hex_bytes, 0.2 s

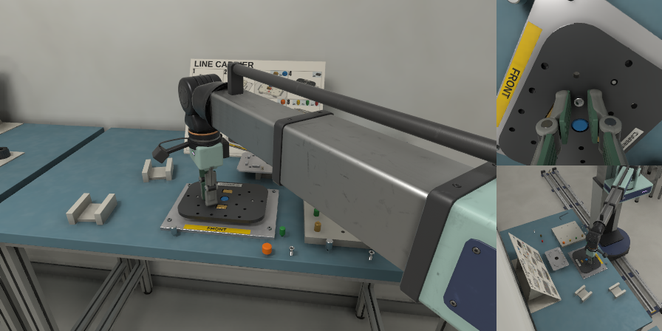R -88 384 596, 0 100 0, -42 0 91, 17. Base. Camera 1279, 0 46 89, 100 0 0

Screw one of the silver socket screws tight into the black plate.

8008008007FB80229FD32800800800
